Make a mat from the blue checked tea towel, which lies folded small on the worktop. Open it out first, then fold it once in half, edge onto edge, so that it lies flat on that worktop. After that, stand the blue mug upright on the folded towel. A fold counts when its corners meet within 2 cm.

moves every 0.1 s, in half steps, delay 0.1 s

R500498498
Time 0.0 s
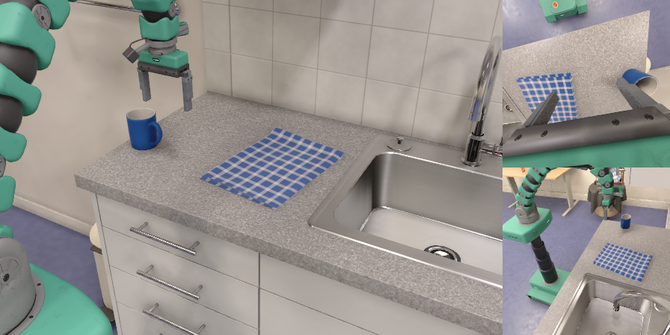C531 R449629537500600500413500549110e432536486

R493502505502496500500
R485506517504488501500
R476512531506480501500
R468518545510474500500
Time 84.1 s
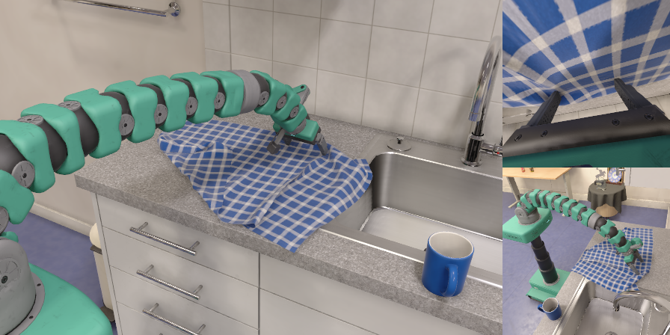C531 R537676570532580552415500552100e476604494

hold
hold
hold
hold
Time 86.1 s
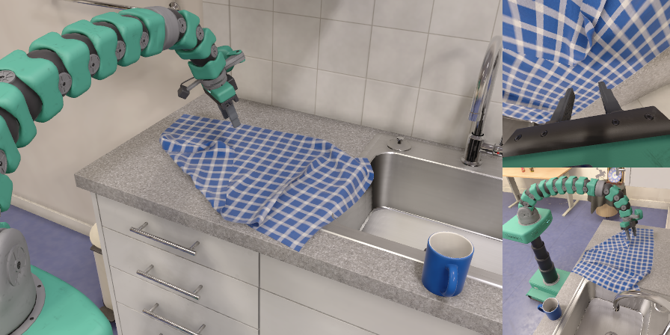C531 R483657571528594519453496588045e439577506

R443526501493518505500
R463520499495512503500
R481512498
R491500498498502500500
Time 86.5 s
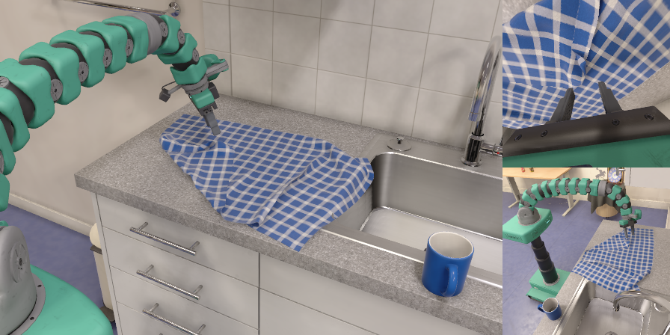C531 R473663571528595512464499593045e429582510

hold
hold
R506502499502506498500
R512508498501514496500
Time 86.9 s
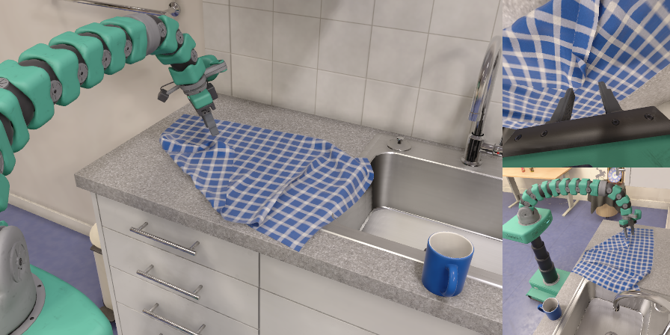C531 R473663570528595511465499594045e428583511

R518516496501522496500e490548512
R524520495503528493500
R523526493502530491500
R522524496502526491500
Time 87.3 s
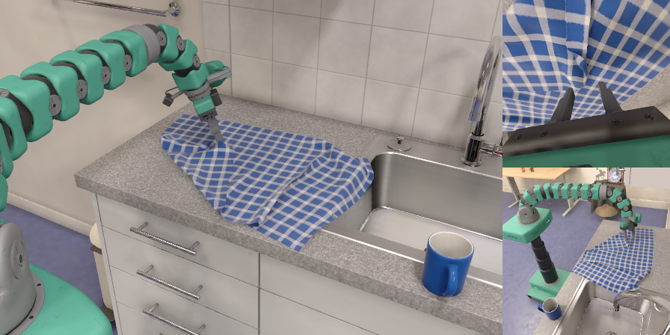C531 R477667570533594507482499598045e427592513

R515526495501520494500
R507526496499512496500e504534507
R504526497500506498500e507512505
R502520498
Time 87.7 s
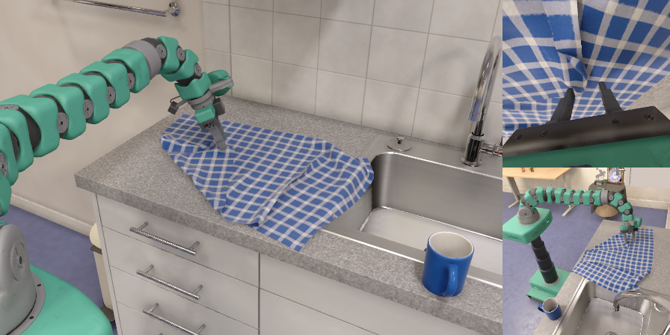C531 R480674569538593502495499600045e427603515

R502508500e506498501
R498500500500498500485
R499498496
R500500490500500500470
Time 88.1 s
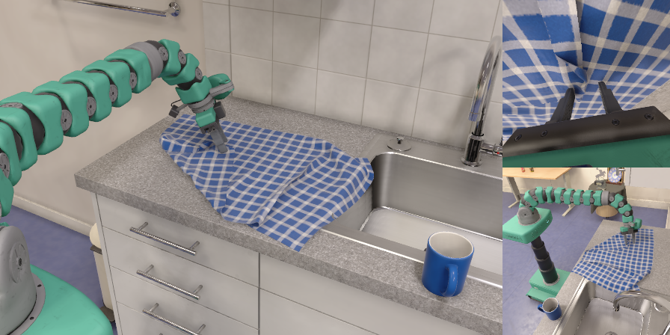C531 R480676570538593503495499600040e428603515

R500498490
R496498493500500500492
R499498494500500500492
R500498492
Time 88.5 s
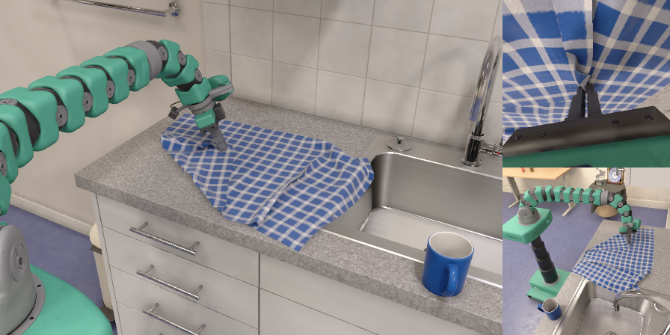C531 R480676568538593503495499600006e427601514

hold
hold
hold
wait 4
R502494498
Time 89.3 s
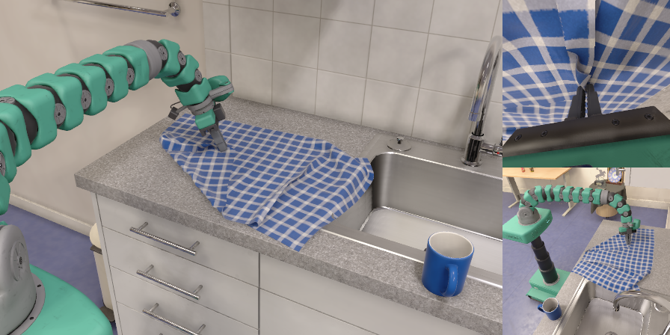C531 R480676567538593503495499600006e427600514

R498482498500498500500
R493468497498496500500
R489458496498494498495
R491458496498494498500
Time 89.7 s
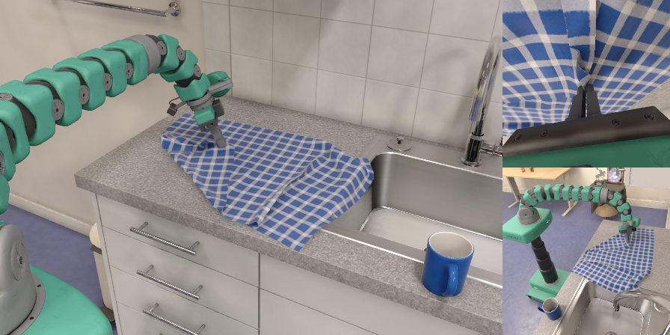C531 R479672567537593503493500600004e427596513

R491462498498494500500
R494466499498494500500
R496478499
hold
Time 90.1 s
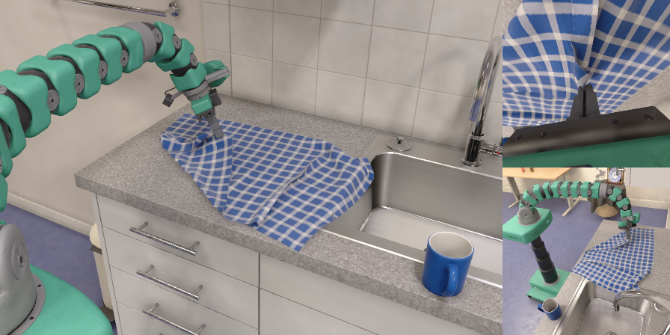C531 R478664567538593503489501599002e425589512

hold
hold
hold
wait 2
R487476498502498498500
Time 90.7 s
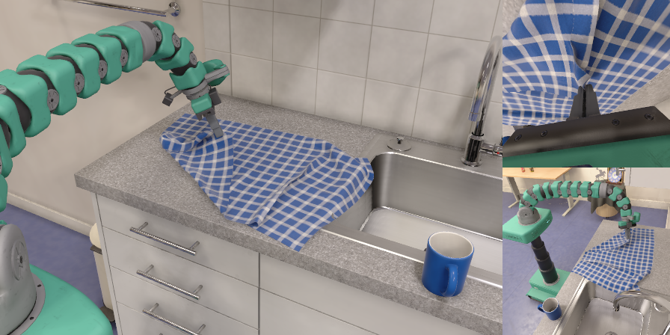C531 R477664567538593503489502599002e425589512

R476454501503496495500
R463438499503492495500
R461430498503492493500
R455430491503492493500
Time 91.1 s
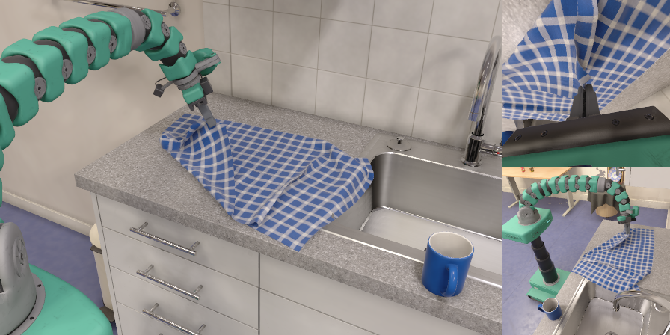C531 R472655567540591507485500599002e421580510

R447432488504492491500
R445440480502494491500
R440446475503494493500
R437454472503492493500
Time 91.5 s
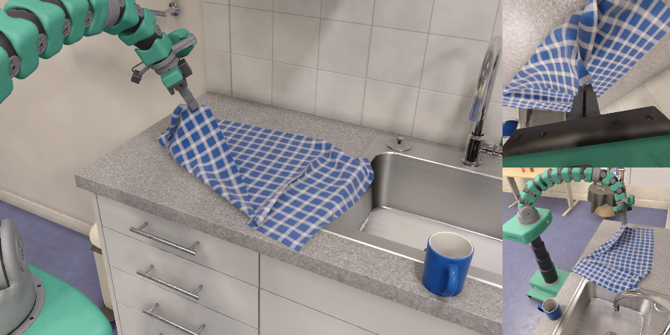C531 R461642564546588512479498598002e413565503

R435460470503492493500
R431470469503492493500
R432480467501492494500
R430492465501494494500
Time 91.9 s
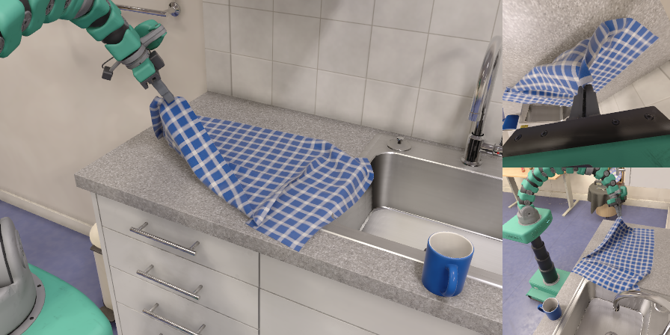C531 R446635557550585518472496596002e409552493

R430506465501494494500
R433522471503494493500
R438536474503494493500
R443548479501494494500
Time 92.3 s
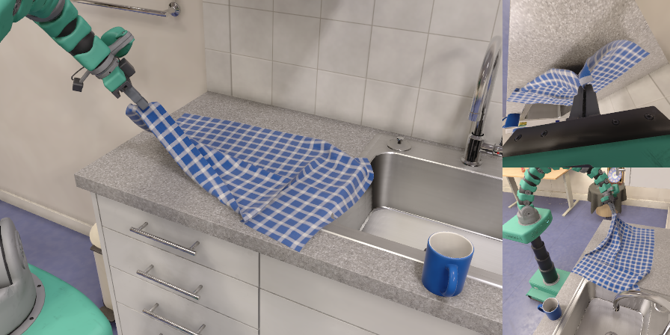C531 R431637551553581523466495594002e403547488

R447554482501494494500
R450560483502494491500
R450560485502494491500e449540512
R450560485503492493500e451544510
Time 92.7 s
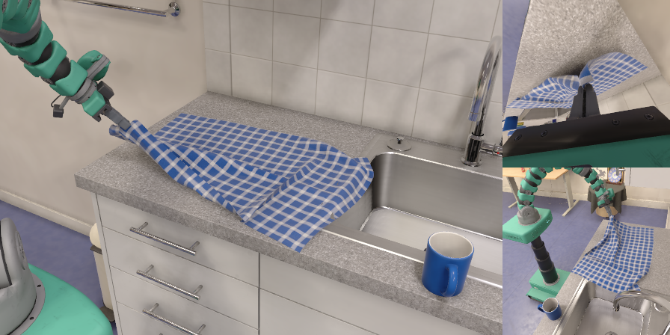C531 R420649547558577527462496592002e392552489

R448560486503492493500
R448556486502492491500
R449550488502494491500
R459540488501496494500
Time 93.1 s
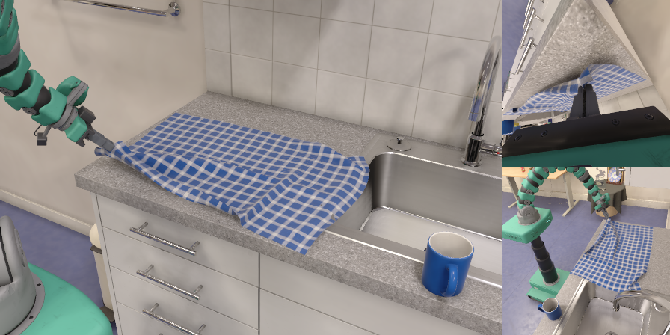C531 R409662544561573532456497590002e380562492

R469530490499496496500
R484514493
hold
hold
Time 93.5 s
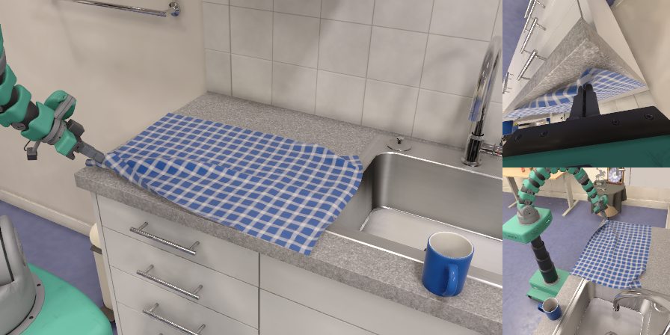C531 R404668543562571534454498589002e371568492

R500496500
hold
hold
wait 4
R494498489502494498500
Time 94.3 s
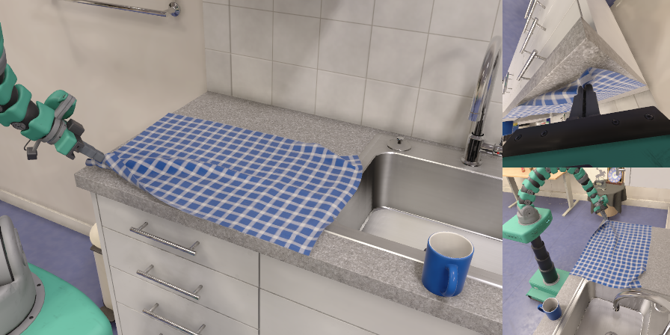C531 R404668543562571534454498589002e371568492

R487498478504488497500
R484500471503484495500
R482504469503482495500
R482512469503482495500
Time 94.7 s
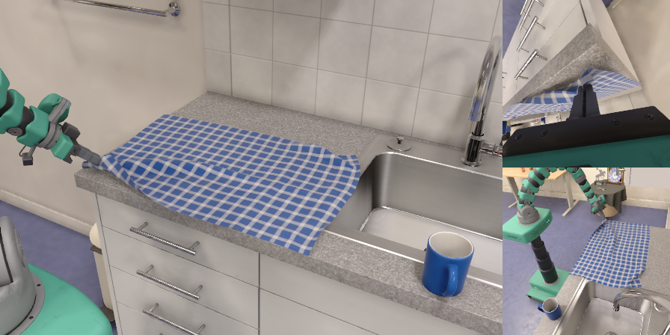C531 R402668539561569540447497585002e368567489

R484514471503482495500e469514478
R488520470503482493500e467524478
R489520474505484493500
R494516479503488493500
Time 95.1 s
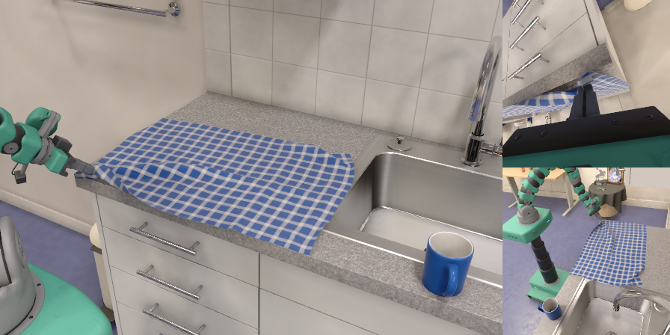C531 R398671533557565551436497577002e360570484

R495510487501490496500
R493506493502494498500
hold
Re540504508
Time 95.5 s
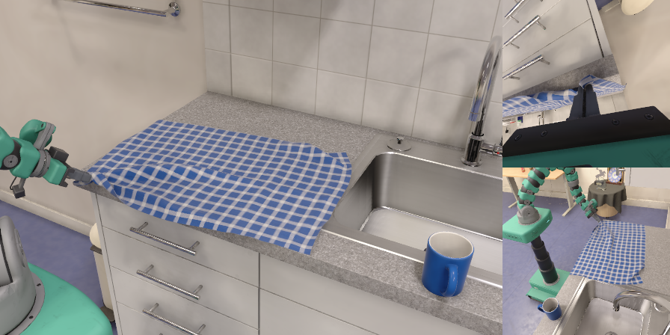C531 R397674529555562556430497572002e360574483

hold
hold
hold
hold
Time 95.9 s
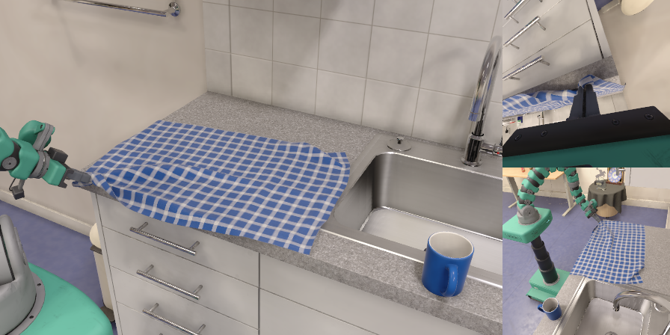C531 R397675529555562556430497572002e365574484

hold
hold
hold
hold
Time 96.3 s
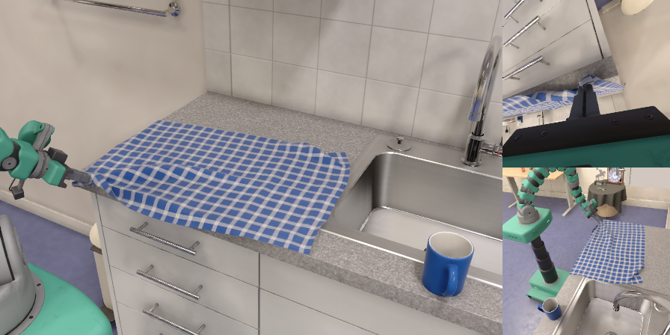C531 R397675529555562556430497572002e365574484

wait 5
R500498500500500500538
hold
hold
hold
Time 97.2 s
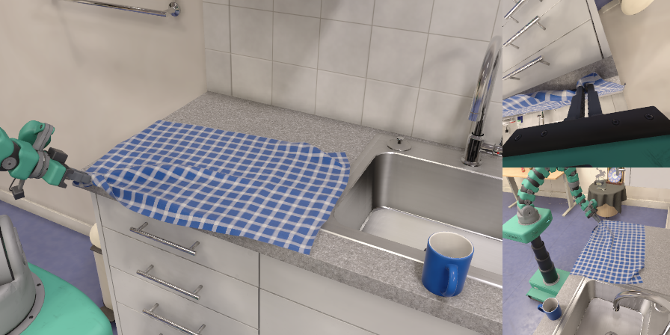C531 R397675529555562556430497572022e365574484

hold
hold
hold
hold
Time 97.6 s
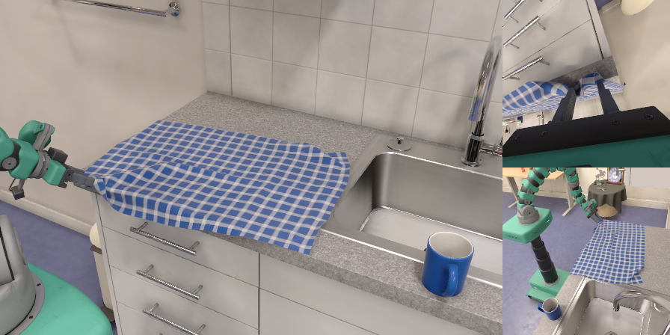C531 R397675529555562556430497572040e365574484

hold
R497494496
R492480491
R487462486500498500514
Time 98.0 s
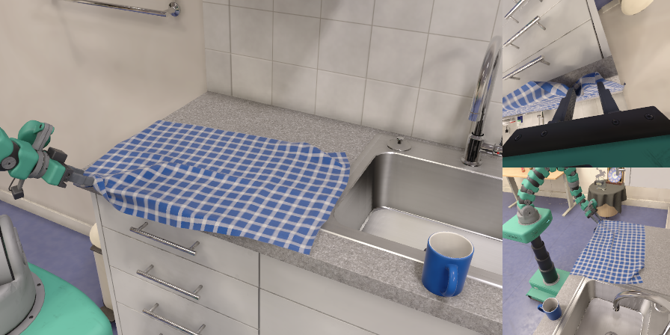C531 R396674529555562556430497572040e365574484

R490440492
R499428504498496502540e582442482
R523438534495492503540e606450497
R549454560491488504524
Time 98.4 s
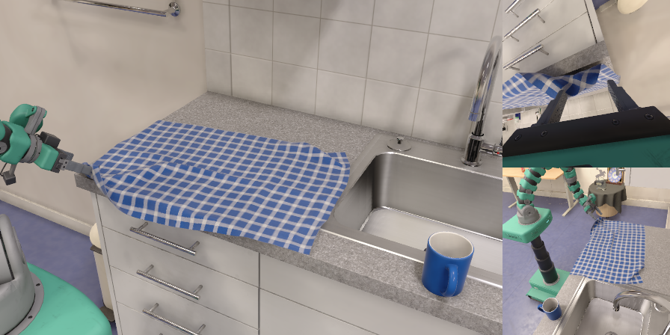C531 R395662529553563557428498570085e369564480

R560470576493486504500
R562482575493486504500
R563490579493486504500
R563496579495484503500
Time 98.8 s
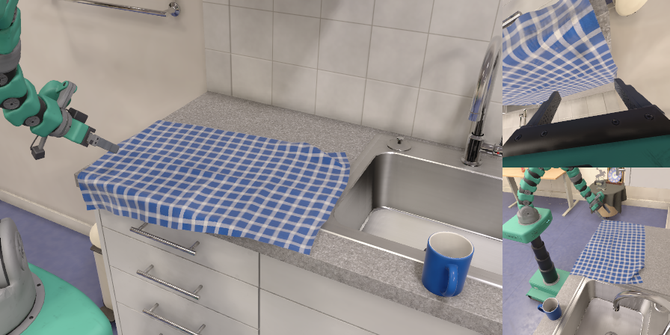C531 R408657545547568557422500563100e386557483

R563498579495484505500
R563496579495484505500
R563498579497484505500
R560500578496484503500
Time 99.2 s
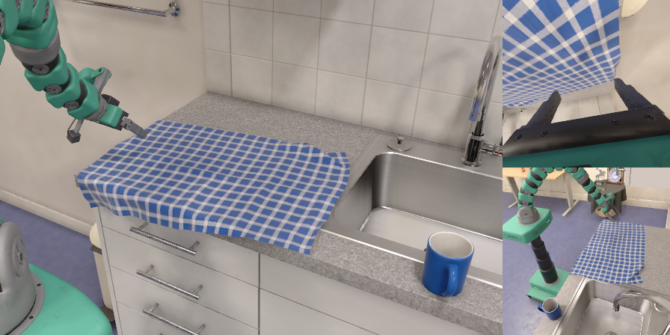C531 R421657562538572558416501554100e398558490

R560498574496484503500
R555496571497486505500
R548498566499488504500
R542502557500488502500
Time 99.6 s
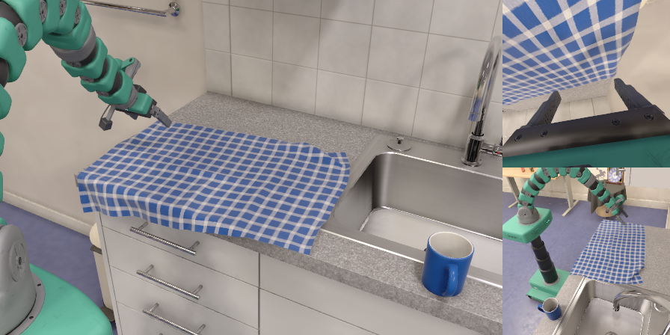C531 R433658577531575558411501546100e409563498

R536506550500488502500
R536512550500490502500
R536522548500490500500
R536526546500490500500
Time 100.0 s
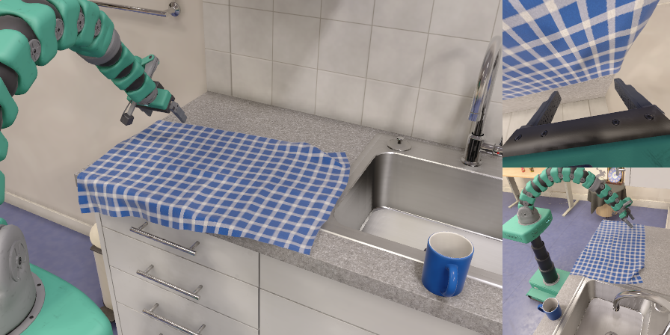C531 R441660588525577559408500539100e417569503

R529530535500492500500
R520520529500492502500
R509514515
hold
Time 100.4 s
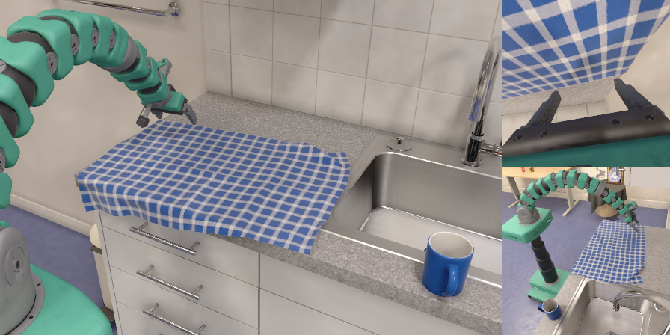C531 R446667595521578559406500533100e421578508

hold
R498494498
hold
hold
hold
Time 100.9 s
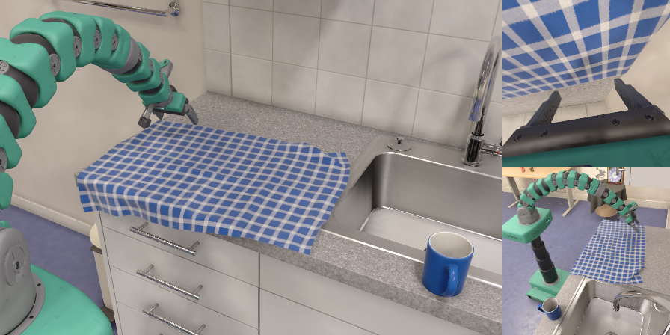C531 R446667595521577560406500533100e422579509

R502508500494500501500
R500518500489500504500
R498528498489500504500
R497532496493500504500
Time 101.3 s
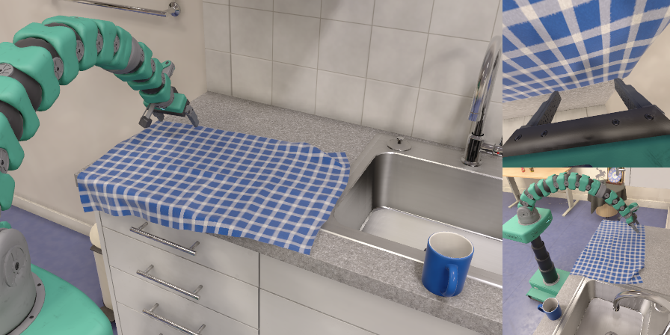C531 R446670596519581556406500533100e422581510

R500526498496500501500
R500520498
R498510498
hold
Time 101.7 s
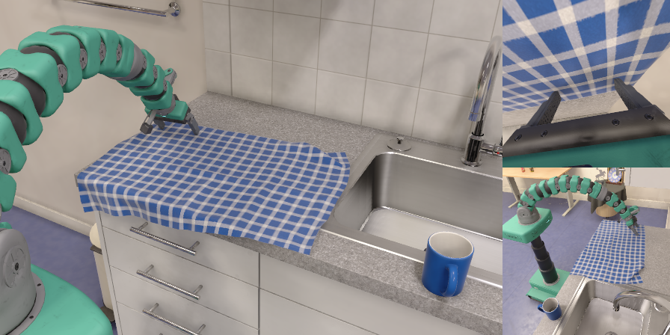C531 R446676595519583553406500533100e422586512

hold
hold
R500498498
R500500498
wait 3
R518502507500502500500
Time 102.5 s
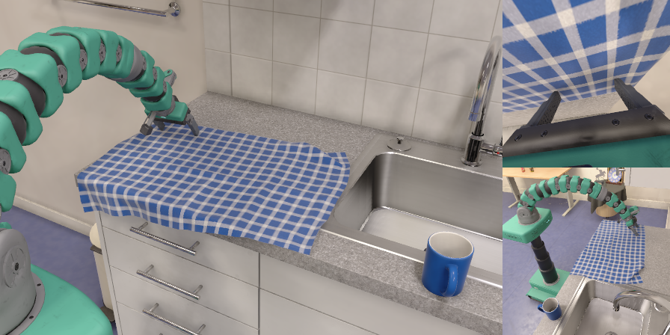C531 R446676595519582554406500533100e422587512

R536504515500504500500
R547504519500508502500
R551504520500508502500
R553504522500508500500
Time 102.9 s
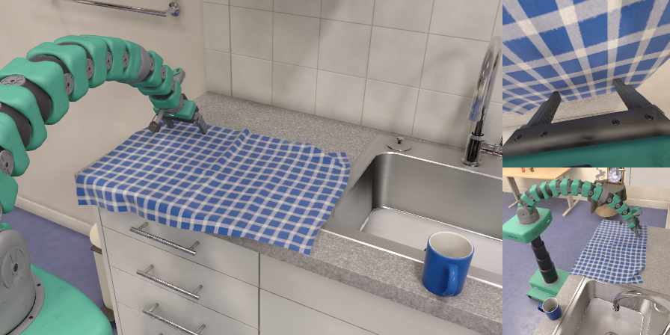C531 R453676599521582553407500537099e425590513

R554504524500508500500
R545504520502508500500
R540504515
R524504509500504500500
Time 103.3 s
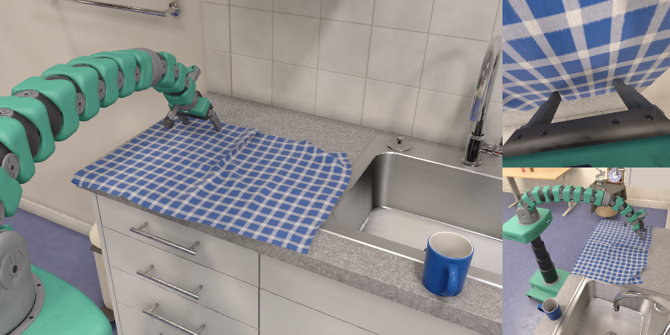C531 R463676604524582552409500542100e430599516

hold
hold
hold
hold
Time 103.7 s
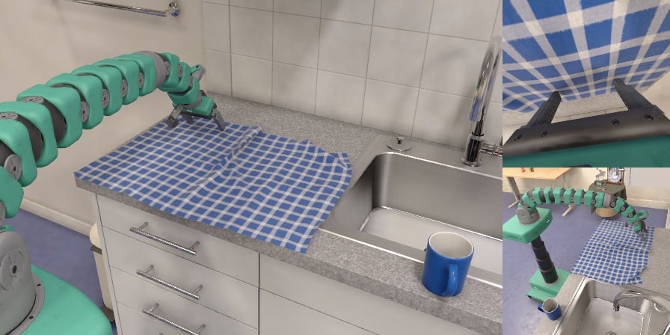C531 R465676605525582551410500543100e431603516

R490504502500498502500
R476504503500496500500
R468504504500494500500
R466504505500494502500
R472504502
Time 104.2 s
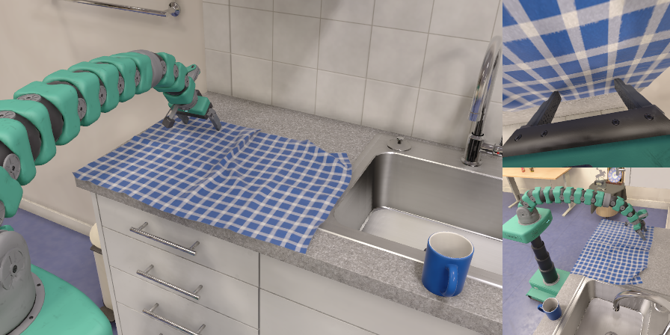C531 R461676605523582552409500541100e429602516

R472504502498496500500
R484504499
hold
hold
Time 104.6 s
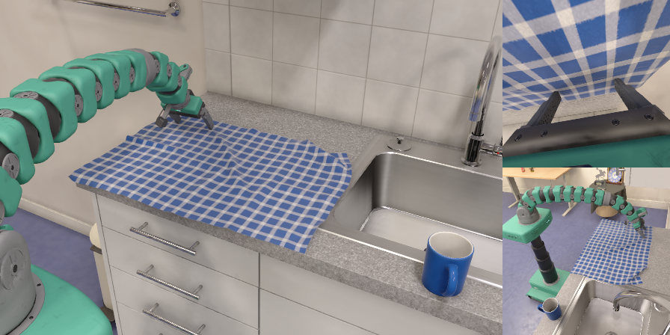C531 R456676606522582553408500538100e426600517

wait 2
R500500498
R500482498
R501458494500500502490
R508434480498500502483
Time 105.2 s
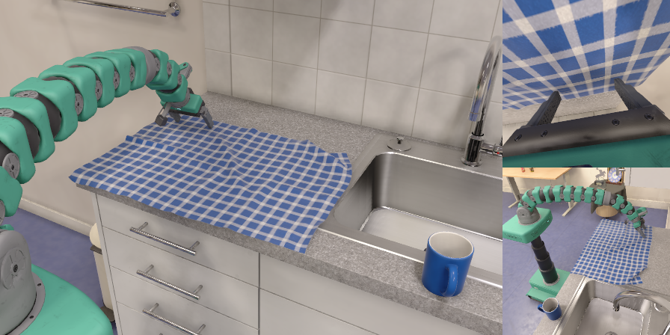C531 R456674606522582552408500538100e427600517

R517426462496500503460
R530434437493502504460
R540456415489502504476
R544474406489502506500
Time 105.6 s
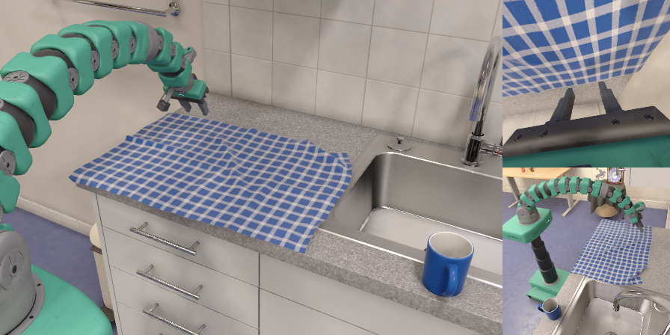C531 R461661596520584549408499539035e430582512

R546482403489502506500
R546492401487502507500
R547498399487502507500
R547498399489504506500
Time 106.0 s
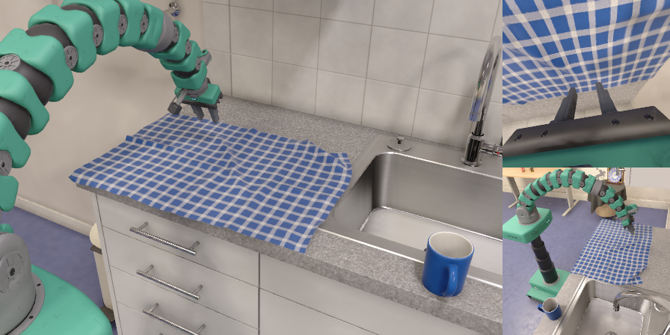C531 R471659575517589543408499540035e440568501

R548496401489504504500
R546500401487502505500
R548498401487502507500
R547500397487502507500
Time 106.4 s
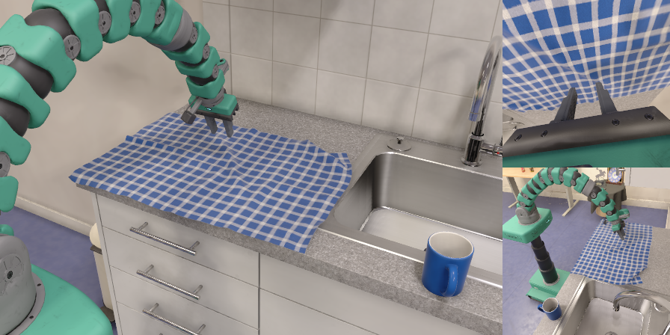C531 R481658555515592536409498542035e450560490

R547498399487502505500
R548496401487504505500
R547500399487504507500
R549500398489502506500
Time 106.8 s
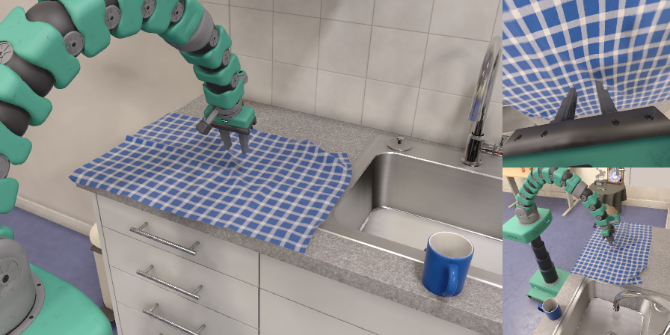C531 R491659533511595527410498543035e461555478

R550498400489502504500
R547498399489504504500
R545498399487504505500
R547498397487502505500
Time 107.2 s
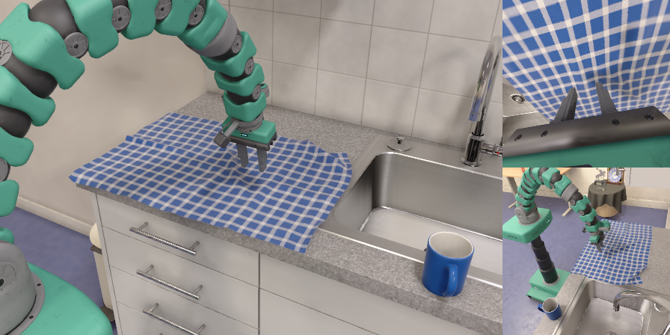C531 R501659512508598521411498545035e471552465

R547498399487502505500
R549498398489502504500
R548500401489504504500
R548508401487504505500
